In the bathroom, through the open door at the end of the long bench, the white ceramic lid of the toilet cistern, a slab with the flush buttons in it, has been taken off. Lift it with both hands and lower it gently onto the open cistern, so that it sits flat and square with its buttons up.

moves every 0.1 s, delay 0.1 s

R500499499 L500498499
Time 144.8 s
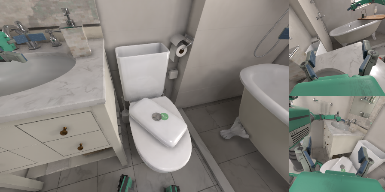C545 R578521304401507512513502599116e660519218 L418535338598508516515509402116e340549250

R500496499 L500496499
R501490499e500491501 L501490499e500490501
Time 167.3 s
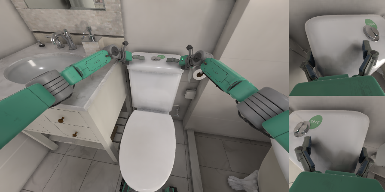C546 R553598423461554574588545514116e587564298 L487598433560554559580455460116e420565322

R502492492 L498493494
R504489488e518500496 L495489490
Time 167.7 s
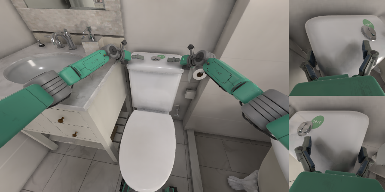C546 R554597420458553574587547515116e592565296 L486596431562553558578453459116e417565322

R500480476 L494480478e476502494
R498477472 L495476473
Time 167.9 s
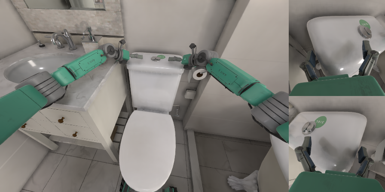C546 R555593417459553574587547515116e599565294 L484593428562553558578453459116e411565321

R497472466 L494471467
R496468463 L494468463
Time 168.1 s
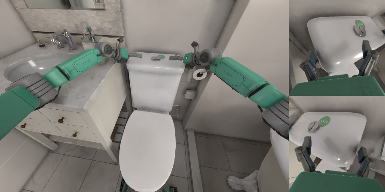C546 R554589411459553574587547515116e607565291 L483589423562553558578453459116e404566319

R496466462e526496487 L493467462
R496468463e521497488 L494468463
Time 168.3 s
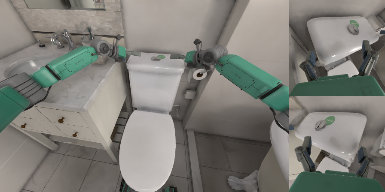C546 R553582404459553574587547515116e614564288 L482582415562553558578453459116e396564317

R497473468 L495472469
R497478475 L496477476
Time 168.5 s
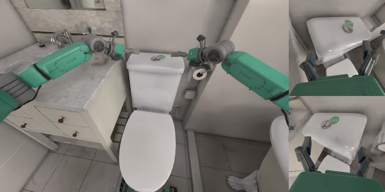C546 R552576396459553574587547515116e620564285 L480576407562553558578453459116e389562314

R499488486 L498488486
L500495495
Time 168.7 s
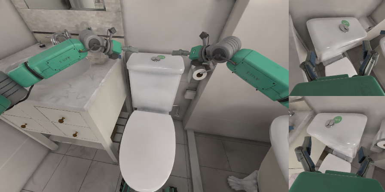C546 R552572390459553574587547515116e623563283 L479571402562553558578453459116e385560313

hold
hold
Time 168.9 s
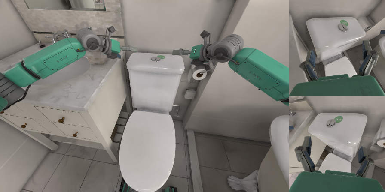C546 R552571389458553574587548515116e623562283 L479570401562553558578453459116e385560313

hold
hold
R501498499 L501498498
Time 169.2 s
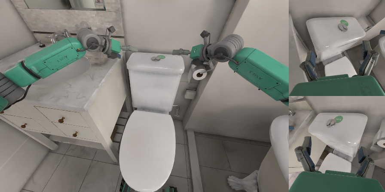C546 R552571389458553574587548515116e623562283 L479570401562553558578453459116e385559313

R501497498 L502498498
R501497498
hold
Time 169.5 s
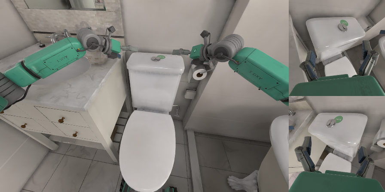C546 R552570389458553574587548515116e623562283 L479570401562553558578453459116e385559313

L500498499
hold
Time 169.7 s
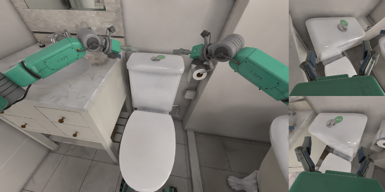C546 R552570389458553574587548515116e623562283 L479570401562553557578453459116e385559313

hold
hold
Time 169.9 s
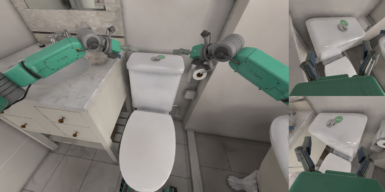C546 R552570389458553574587548515116e623562283 L479570401562553557578453459116e385559313

hold
hold
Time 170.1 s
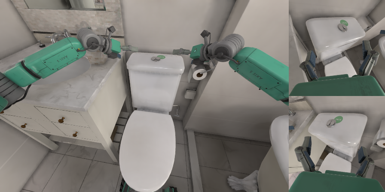C546 R552570389458553574587548515116e623562283 L479570401562553557578453459116e385559313

hold
hold
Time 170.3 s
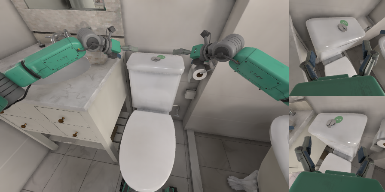C546 R552570389458553574587548515116e623562283 L479570401562553558578453459116e385559313

done
